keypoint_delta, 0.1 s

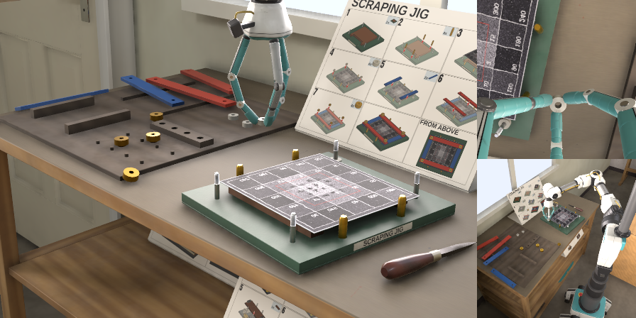R 46 406 1257, 0 100 0, -34 0 94, 16, tips 0 -12 198, 14 8 199, -13 7 199. Base. Camera 508, 0 36 93, 100 0 0

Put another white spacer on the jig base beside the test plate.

R560498460496499511508499484t500510497i486491495m512493495 B500500500
